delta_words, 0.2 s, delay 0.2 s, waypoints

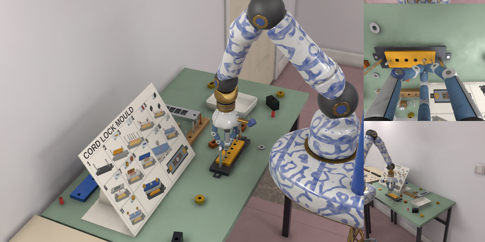R 87 1131 1463, -1 100 0, -84 -1 -54, 2, tips 0 -9 146, 8 5 147, -8 4 146. Base. Camera 1209, -3 57 82, 100 5 0

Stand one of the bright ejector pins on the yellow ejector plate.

R up 6 tipaway 0 close 2t500504498i495497496m505497498 B499501500
